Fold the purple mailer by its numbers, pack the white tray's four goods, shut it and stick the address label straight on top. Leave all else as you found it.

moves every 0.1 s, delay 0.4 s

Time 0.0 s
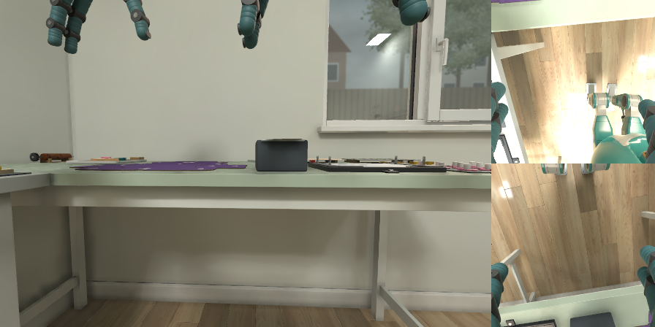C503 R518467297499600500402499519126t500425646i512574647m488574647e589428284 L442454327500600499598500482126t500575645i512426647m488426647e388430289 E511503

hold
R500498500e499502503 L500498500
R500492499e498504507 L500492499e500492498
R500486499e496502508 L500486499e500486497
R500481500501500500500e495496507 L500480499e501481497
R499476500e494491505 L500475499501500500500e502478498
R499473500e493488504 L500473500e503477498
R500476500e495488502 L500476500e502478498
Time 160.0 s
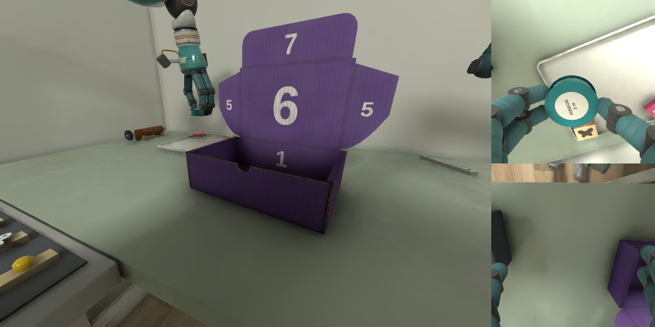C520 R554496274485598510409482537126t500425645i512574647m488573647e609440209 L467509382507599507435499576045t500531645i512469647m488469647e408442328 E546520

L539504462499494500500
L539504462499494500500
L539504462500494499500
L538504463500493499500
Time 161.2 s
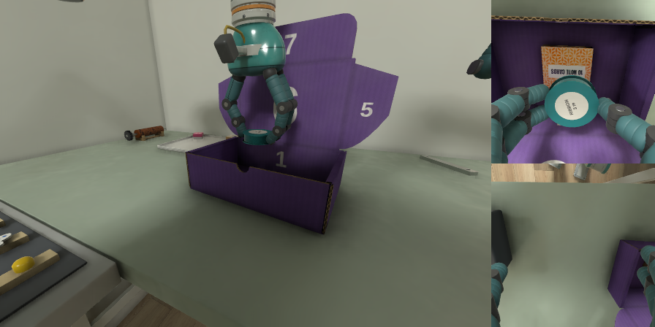C520 R554496274485598510409482537126t500425645i512574647m488573647e609440209 L505516329505599509416500554045t500531645i512469647m488469647e430454343 E546520

L500507500
hold
hold
Lt500493499i500505499m500506499
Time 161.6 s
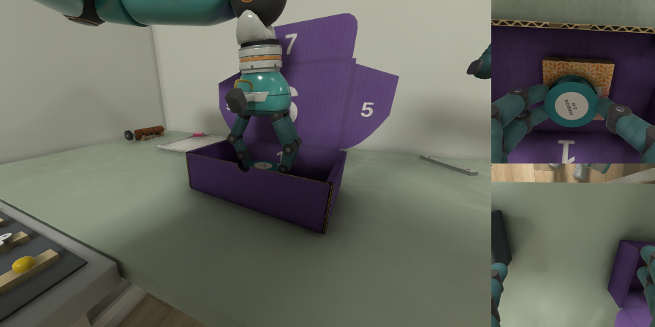C520 R554496274485598510409482537126t500425645i512574647m488573647e609440209 L507530327506600508415500553045t500531645i512469647m488469647e433461345 E546520

L500501500t500499500i500501500m500501500
Lt500501500i500499500m500499500
Lt500502500i500497500m500497500
Lt500503500i500496500m500496500
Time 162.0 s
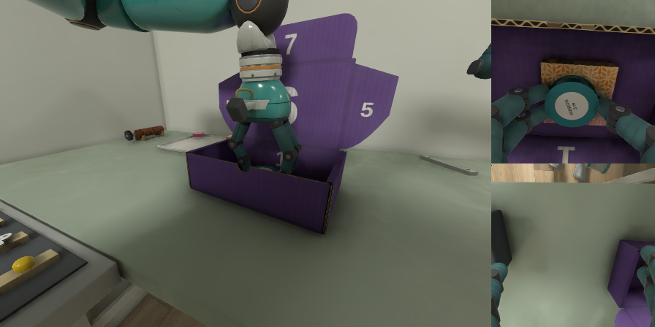C520 R554496274485598510409482537126t500425645i512574647m488573647e609440209 L507531327506599508415500553045t500531645i512469647m488470647e433461345 E546520

Lt500506500i500493500m500494500
Lt500509500i500488500m500491500
Li500489500
Li500495500
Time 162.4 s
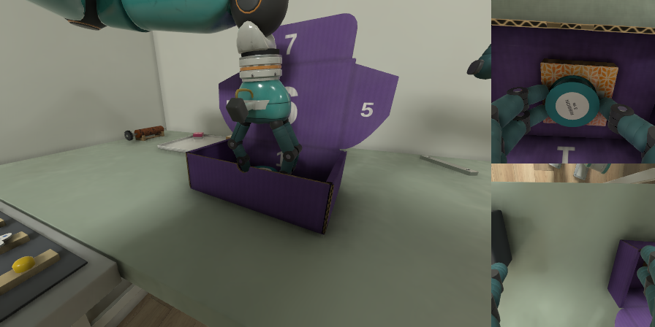C520 R554496274485598510409482537126t500425645i512574647m488573647e609440209 L506532327506600508415500553049t500534646i512468646m488467647e433462345 E546520

Li500499500
Li500501500
L500499500
L500495500
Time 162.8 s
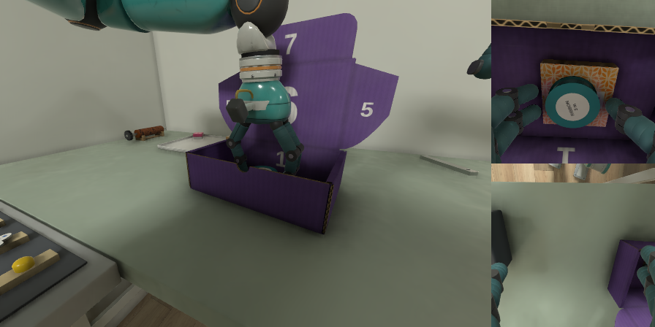C520 R554496274485598510409482537126t500425645i512574647m488573647e609440209 L506532327505600508415500553067t500542646i512457646m488459647e433462345 E546520

L500485500
L499473501
L495461504500498500500
L486459510500495500500
L472471521499489500500
L461485529498484500500
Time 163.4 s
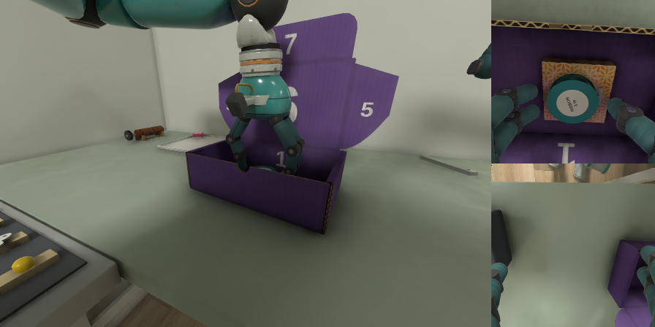C520 R554496274485598510409482537126t500425645i512574647m488573647e609440209 L506529327505600508415500553068t500543646i512457646m488458647e433460344 E546520

L457493532498482500500
L456496533499481500500
L456497533499481500500
L456496533499482500500e475482471
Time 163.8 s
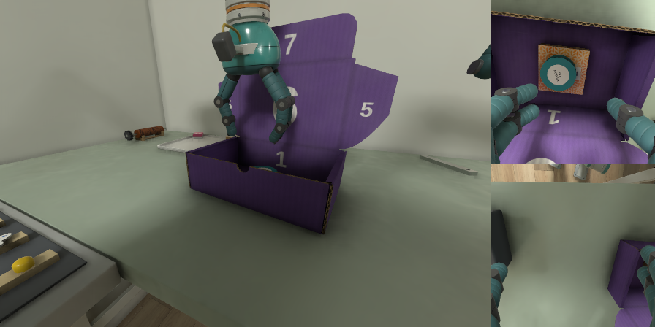C520 R554496274485598510409482537126t500425645i512574647m488573647e609440209 L500513332505600509411501545068t500543646i512457646m488458647e423451340 E546520

L458496533499482500500e481487476
L463497533499482500500e488492484
L471497534499481500500
L482498535499481500500
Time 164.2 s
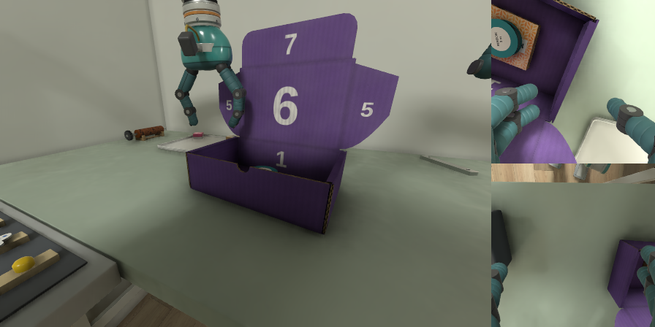C520 R554496274485598510409482537126t500425645i512574647m488573647e609440209 L481511347503600507402502518068t500543646i512457646m488458647e407440326 E546520

L494499536499482500500
L505499536499482500500
L515500537499481500500
L522500538499482500500
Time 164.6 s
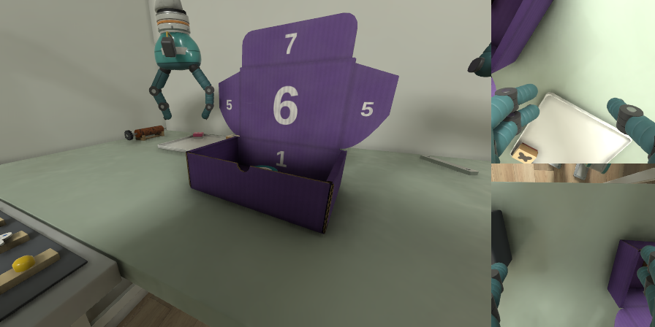C520 R554496274485598510409482537126t500425645i512574647m488573647e609440209 L464509362502600506401503490068t500543646i512457646m488458647e402436319 E546520

L524501538500482500500
L524501538500481500500
L524502538499481500500
L523505537499482500500e542518521
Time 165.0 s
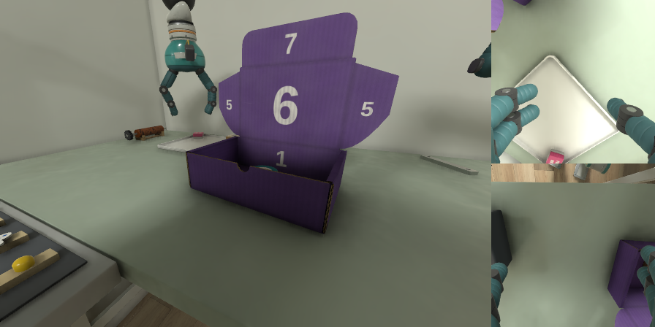C520 R554496274485598510409482537126t500425645i512574647m488573647e609440209 L466508378501600504408502462068t500543646i512457646m488458647e408442328 E546520

L522510536500482500500
L521514534500482500500
L519519531500483500500
L516519527500485500500
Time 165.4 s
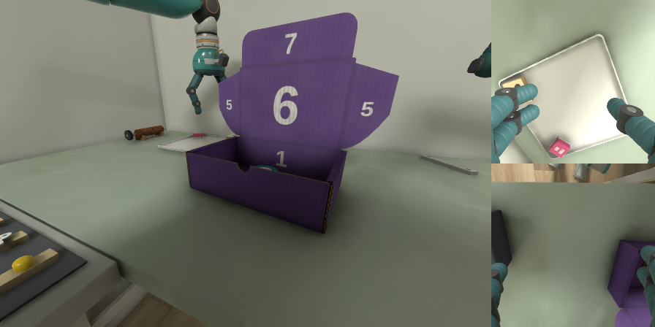C520 R554496274485598510409483537126t500425645i512574647m488573647e609440209 L475509393500600502420501440068t500543646i512457646m488458647e424453340 E546520

L512516521500488500500
L507511513501492500500
L502505506
hold
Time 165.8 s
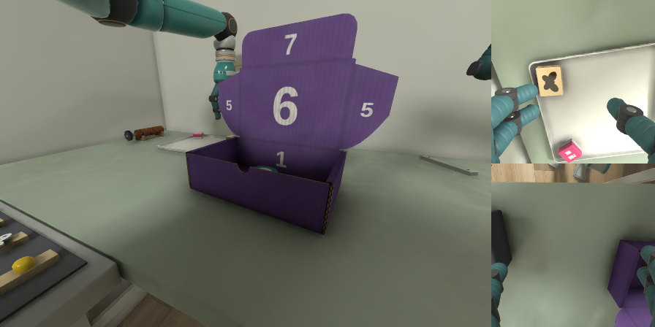C520 R554496274485598510409482537126t500425645i512574647m488573647e609440209 L485515409500600500442500419068t500543646i512457646m488458647e445461347 E546520

hold
hold
L501507501500502500500t500493500i500507500m500507500
L501514501500503500500t500499500i500501500m500501500
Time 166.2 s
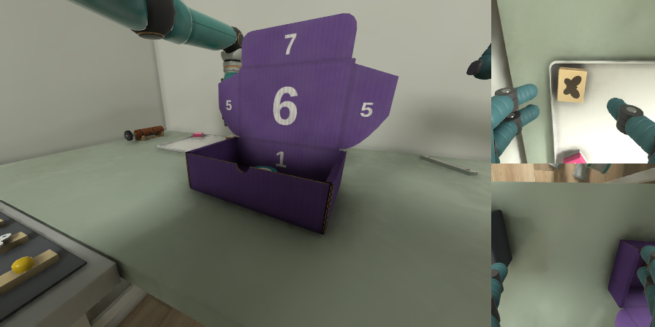C520 R554496274485598510409482537126t500425645i512574647m488573647e609440209 L489520415500600500453500412068t500543646i512457646m488458647e457464348 E546520

L501518501500503500500t500495500i500504500m500504500
L501518501500503500500i500503500m500503500
L501518500t500495500i500505500m500505500
L500517500t500495500i500505500m500505500
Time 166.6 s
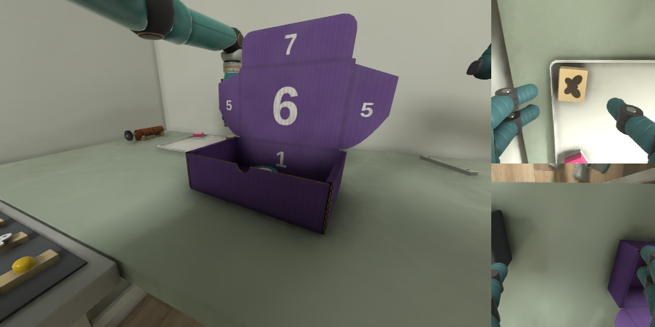C520 R554496274485598510409482537126t500425645i512574647m488573647e609440209 L489521416500600500451500413065t500541646i512459646m488459647e457465348 E546520

L500514500t500496500i500505500m500505500
L500510500i500502500m500502500
L500505500t500493499i500505500m500505499
Lt500498500i500501500m500502500
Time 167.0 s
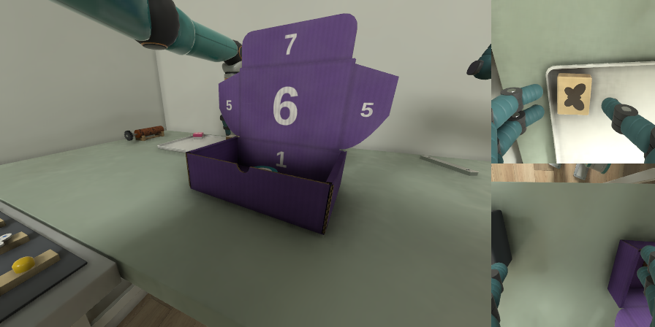C520 R554496274485598510409482537126t500425645i512574647m488573647e609440209 L489529416500600500448500415056t500537646i512463646m488464647e459469348 E546520

Lt500501500i500502500m500501500
Li500502500
Lt500496500i500501500m500504500
Li500501500m500505500
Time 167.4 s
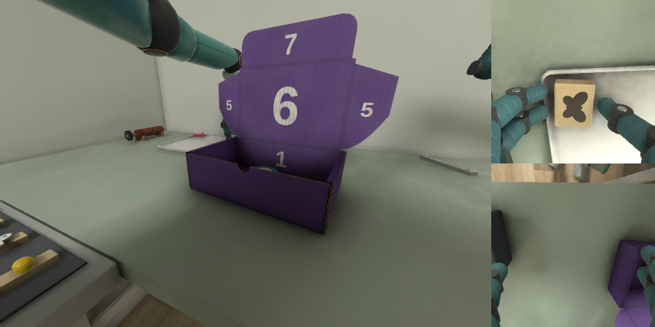C520 R554496274485598510409482537126t500425645i512574647m488573647e609440209 L489534416500600500448500415047t500532645i512467647m488468647e459471348 E546520

Lt500495500i500499500m500501500
Lt500495500i500499500m500499500
Lt500495500m500499500
Lt500495500
Lt500495500
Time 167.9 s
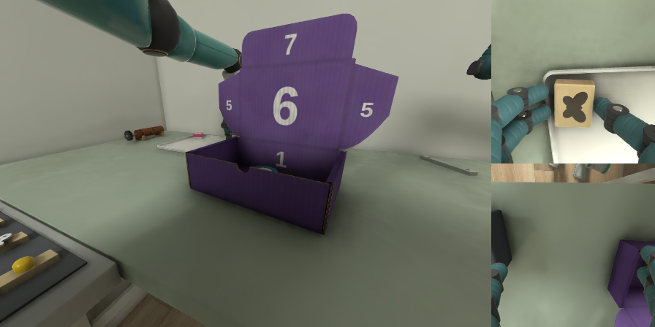C520 R554496274485598510409482537126t500425645i512574647m488573647e609440209 L489534416500600501448500415041t500528645i512468647m488471647e459471348 E546520

Lt500498500i500502500m500502500
Lt500495498i500505499m500506499
Lt500492497i500508499m500510498
L500500500t500491497i500508499m500510498
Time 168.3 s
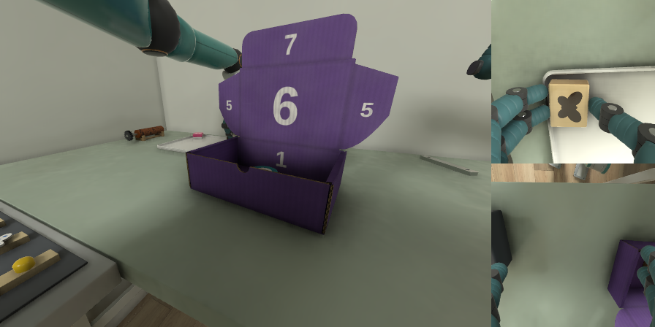C520 R554496274485598510409482537126t500425645i512574647m488573647e609440209 L489534416500600500448500415037t500523646i512467647m488470647e459471348 E546520

L500497500t500490497i500509499m500511498
L500492500
L500486500
L500481500
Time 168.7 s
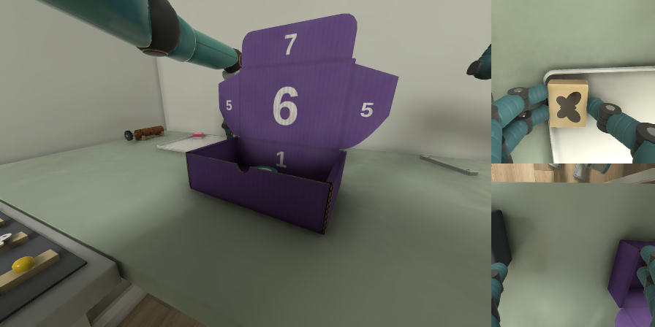C520 R554496274485598510409482537126t500425645i512574647m488573647e609440209 L489534416500600500448500415034t500521645i512469646m488471646e459471348 E546520

L501478500
L500480500
L500487500
hold
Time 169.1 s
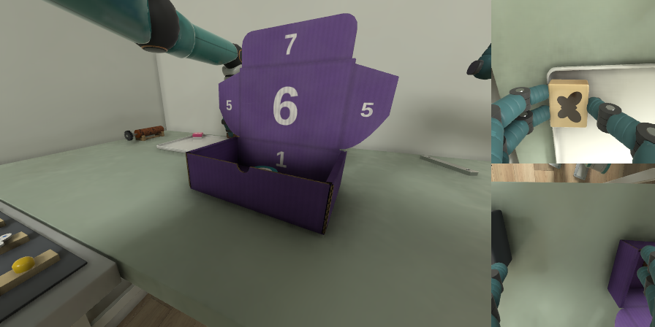C520 R554496274485598510409482537126t500425645i512574647m488573647e609440209 L489530416500600500448500415033t500521645i512470647m488471647e459470348 E546520

hold
hold
L502488495
L504475489
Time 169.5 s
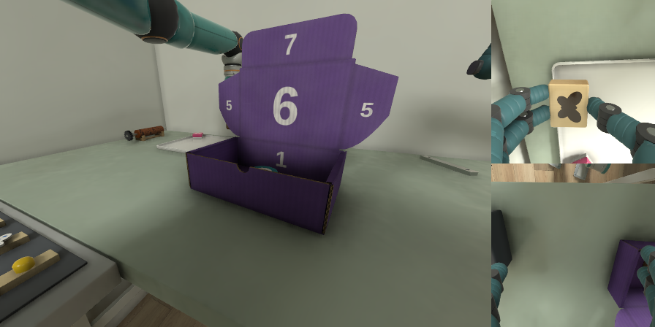C520 R554496274485598510409482537126t500425645i512574647m488573647e609440209 L489523416500600500448500415033t500521645i512470647m488471647e458466348 E546520

L505462483e480480499
L506455480e483477498
L506452479e487478497
L507451478e491479497
L506452478
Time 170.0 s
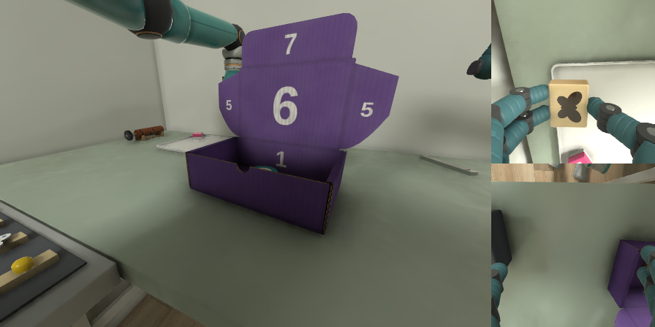C520 R554496274485598510409482537126t500425645i512574647m488573647e609440209 L490517414500600500448500415033t500521645i512470647m488471647e455463348 E546520

L505451477
L502456471
L497462464
L491473457499501500500
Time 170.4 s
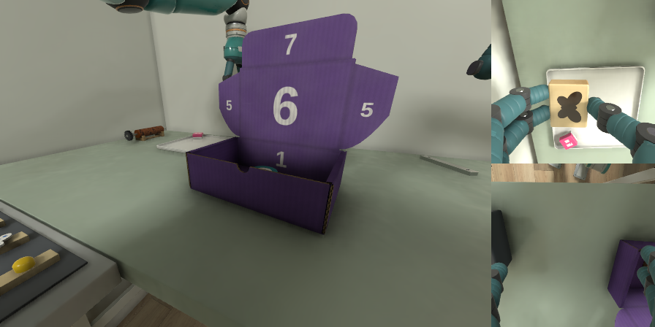C520 R554496274485598510409482537126t500425645i512574647m488573647e609440209 L493497404500600501448500415033t500521645i512470647m488471647e448454347 E546520

L486483453
L481492451
L480498450
L483502448
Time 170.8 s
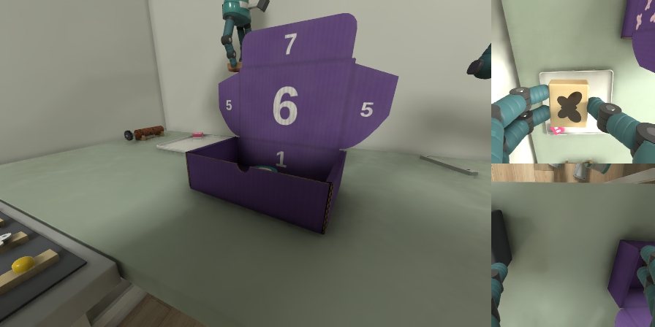C520 R554496274485598510409482537126t500425645i512574647m488573647e609440209 L494477391500600501448501414033t500521645i512470647m488471647e443447345 E546520

L489503448
L502506449
L516509451
L529511457e515500508
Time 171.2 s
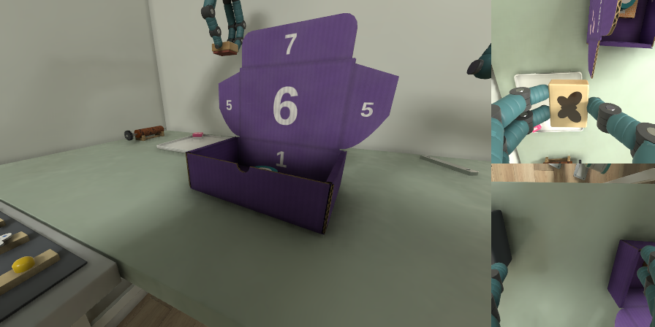C520 R554496274485598510409482537126t500425645i512574647m488573647e609440209 L486472370500600501447501415033t500521645i512470647m488471647e426444339 E546520

L538512464e528502515
L543513467e538504518
L544514468
L543514469
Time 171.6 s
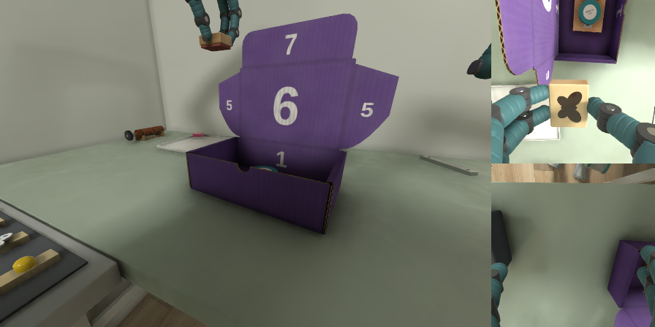C520 R554496274485598510409482537126t500425645i512574647m488573647e609440209 L486475348500600501448500415033t500521645i512470647m488471647e418442335 E546520

L542516470500501499500
L537525474
L530535479
L517545487e517515504
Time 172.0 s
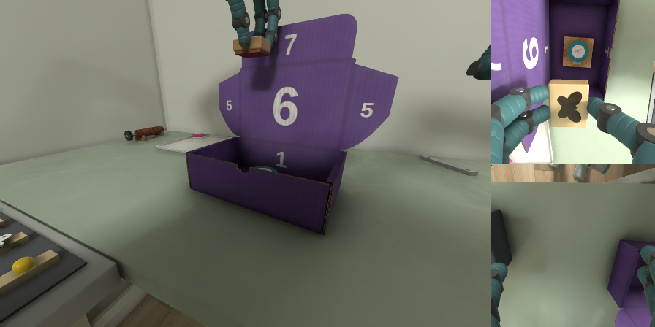C520 R554496274485598510409482537126t500425645i512574647m488573647e609440209 L504480332499600500447500415033t500521645i512470647m488471647e434444342 E546520

L507551495
L502552499
L500551500
L500548500
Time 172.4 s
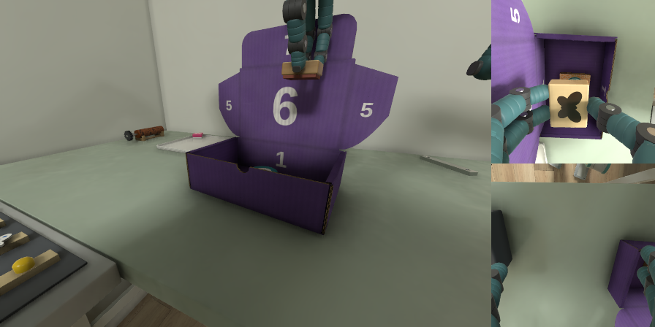C520 R554496274485598510409482537126t500425645i512574647m488573647e609440209 L520492320500600500447500415033t500521645i512470647m488471647e452449346 E546520

L500544500
L500537500
L500530500
L500520500
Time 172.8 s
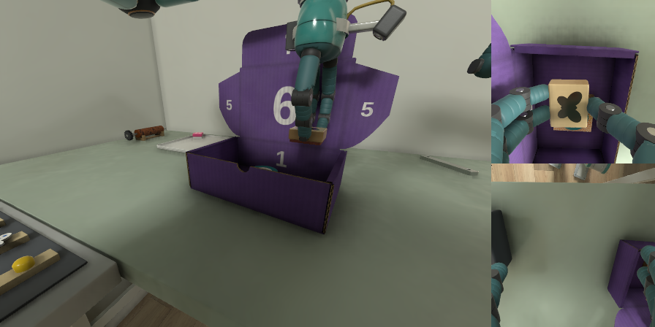C520 R554496274485598510409482537126t500425645i512574647m488573647e609440209 L522514319500600500447500415033t500521645i512470647m488471647e453458347 E546520

L499512500
L500506500e501499500
hold
hold
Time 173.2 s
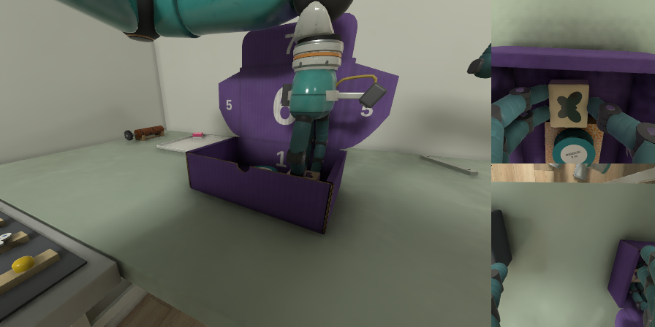C520 R554496274485598510409482537126t500425645i512574647m488573647e609440209 L522531319500600500447500415033t500521645i512470647m488471647e454466348 E546520

hold
Lt500495498i500504499m500505499
Lt500499500i500501500m500500501
Lt500501500i500498500m500498500
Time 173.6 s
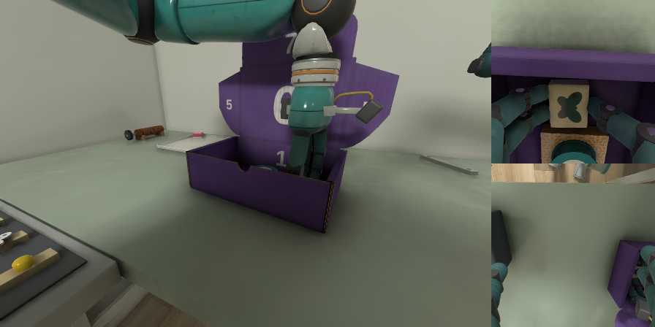C520 R554496274485598510409482537126t500425645i512574647m488573647e609440209 L522534319500600500447500415033t500521645i512470647m488471646e454466348 E546520

Lt500502500i500497500m500497500
Lt500504500i500496500m500496500
Lt500513500i500493500m500493500
Lt500519500i500486500m500486500
Li500490500m500490500
Li500496500m500496500
Li500501500
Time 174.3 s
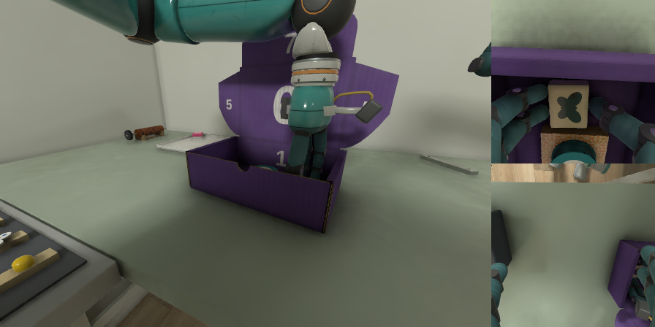C520 R554496274485598510409482537126t500425645i512574647m488573647e609440209 L522534319500600500447500415042t500526646i512467647m488467647e454466348 E546520

hold
L500499500
L500493500
L500482500
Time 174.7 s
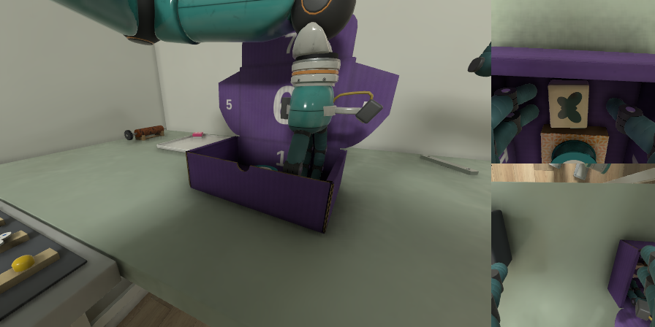C520 R554496274485598510409482537126t500425645i512574647m488573647e609440209 L522534319500600500447500415068t500543646i512457647m488458647e454466348 E546520

L500470500
L500458500
L500449500
L500446500500502501500
L500446500501503501500
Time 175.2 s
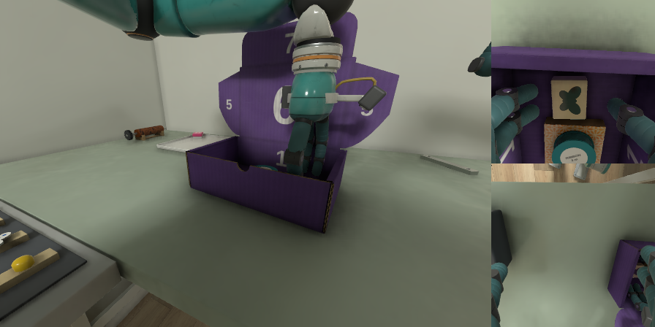C520 R554496274485598510409482537126t500425645i512574647m488573647e609440209 L522529319500600500447500415068t500543646i512458647m488458647e454465348 E546520

L500445500501504501500e505476497
L499445501501505501500e504475495
L497446502501505501500
L490451507501506501500e494477494
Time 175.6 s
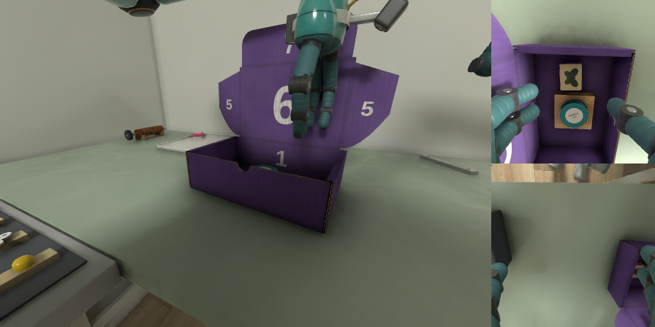C520 R554496274485598510409482537126t500425645i512574647m488573647e609440209 L522506319500600500445500416068t500543646i512458647m488458647e453456347 E546520

L479457515501508501500e481476492
L468470523502508501500
L460485529502508501500
L456497532501508502500
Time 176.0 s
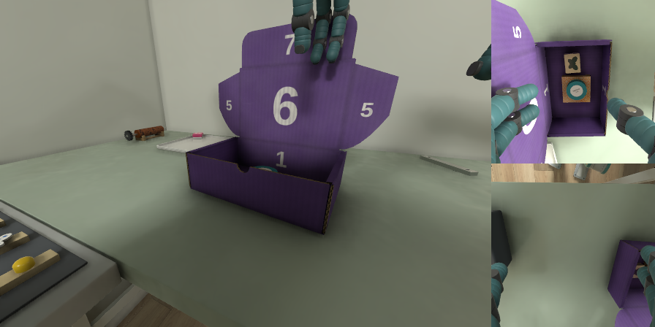C520 R554496274485598510409482537126t500425645i512574647m488573647e609440209 L521482320499600502439501421068t500543646i512458647m488458647e455446345 E546520

L456501532502508502500
L456502532502508501500
L457502533502509501500
L460501537502509501500
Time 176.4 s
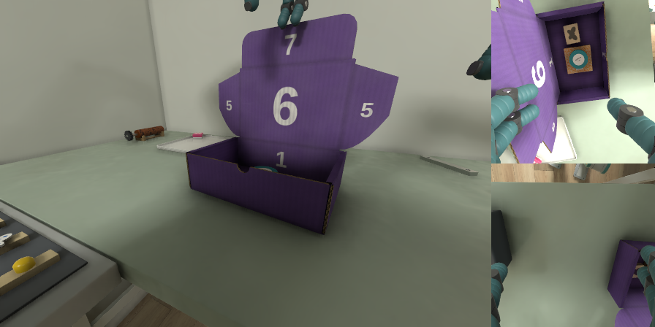C520 R554496274485598510409482537126t500425645i512574647m488573647e609440209 L506472331499600504430502429068t500543646i512458647m488458647e441440342 E546520

L464501541502508502500
L469502545502508502500
L475501548502509501500
L479500550502509501500
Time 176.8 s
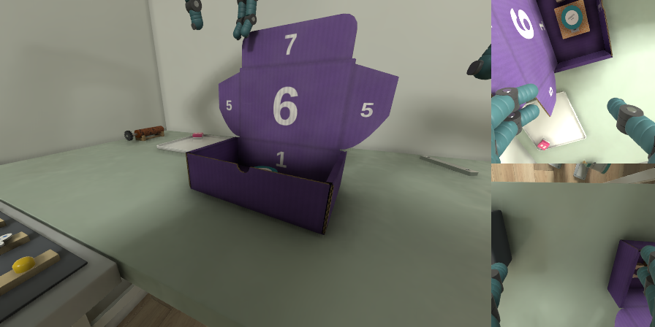C520 R554496274485598510409482537126t500425645i512574647m488573647e609440209 L487472345498600507421503439068t500543646i512458647m488458647e421441336 E546520

L482501551503508501500
L484501552503508501500
L485501553502509502500
L485506552502509502500
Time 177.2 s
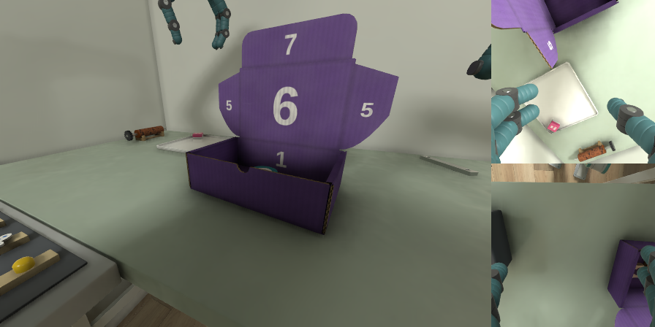C520 R554496274485598510409482537126t500425645i512574647m488573647e609440209 L474472366498600509414503449068t500543646i512458647m488458647e412441331 E546520

L486514550503509501500
L487523546503509501500e513505508
L489532541503509501500e511505507
L491539536503509501500e509510507
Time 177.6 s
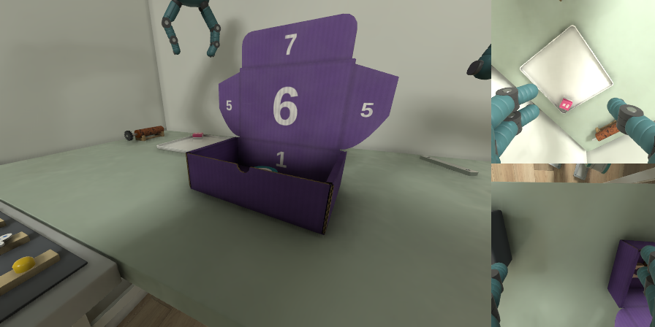C520 R554496274485598510409482537126t500425645i512574647m488573647e609440209 L466473389497599512408502461068t500543646i512458647m488458647e417443334 E546520

L493545531503509501500
L493547528503509501500
L493547527502509501500
L493546527502508501500
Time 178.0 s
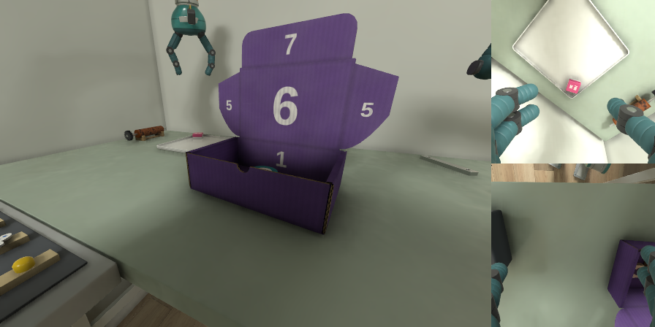C520 R554496274485598510409482537126t500425645i512574647m488573647e609440209 L460484409498599515404502473068t500543646i512458647m488458647e423445338 E546520

L493545526502507501500
L494538521502506501500
L495527515502505501500
L497516509501503500500
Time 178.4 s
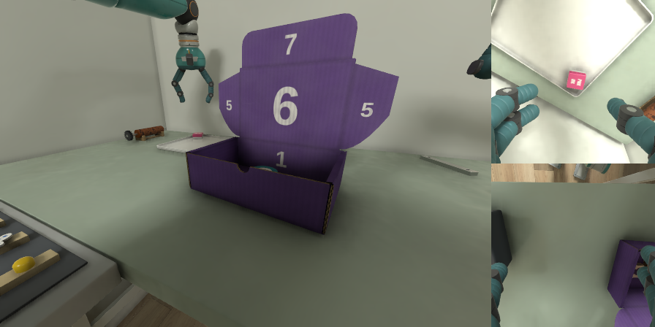C520 R554496274485598510409482537126t500425645i512574647m488573647e609440209 L456505421498598518401501486068t500543646i512458647m488458647e427452341 E546520

L499507504
hold
hold
hold
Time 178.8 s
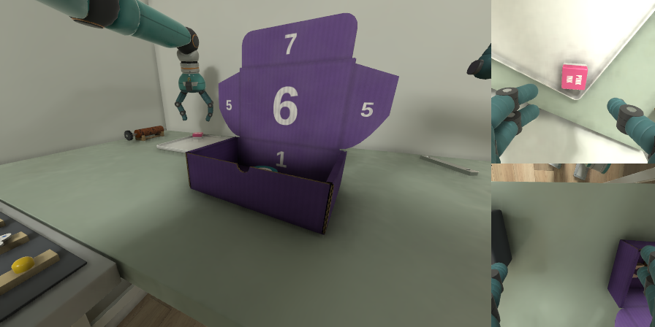C520 R554496274485598510409482537126t500425645i512574647m488573647e609440209 L454519429499598520400500494068t500543646i512458647m488458647e435461345 E546520

hold
L500507500500501500500t500496500i500504500m500504500
L499514500t500488500i500512500m500512500
L500518500500501500500t500488500i500512500m500512500
L500519501t500498500i500502500m500502500
L500518501t500494499i500505499m500505499
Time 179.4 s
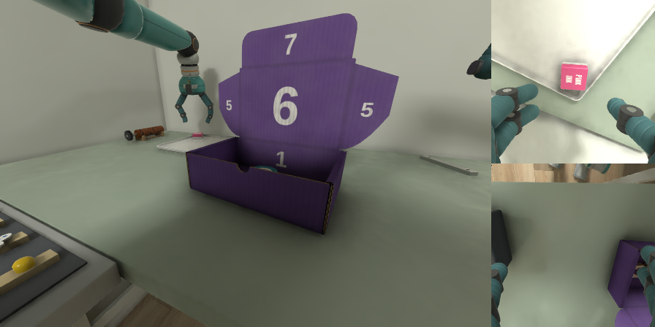C520 R554496274485598510409482537126t500425645i512574647m488573647e609440209 L453520430499598521400500495068t500543646i512458647m488458647e436462346 E546520

L499516500t500498499i500502499m500502499
L499513500t500494499i500505499m500506499
L500510500t500499500i500502500m500502500
L500505500t500497500i500502500m500502500
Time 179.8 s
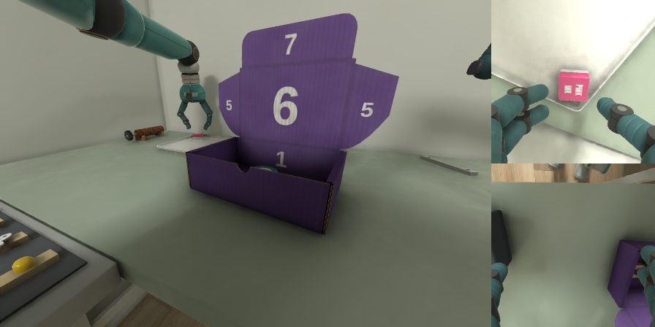C520 R554496274485598510409482537126t500425645i512574647m488573647e609440209 L453528430499598521400500497048t500533646i512468647m488468647e437465346 E546520

Lt500501501i500499501m500500501
Li500500501
L500501500
Lt500497501i500504500m500505500
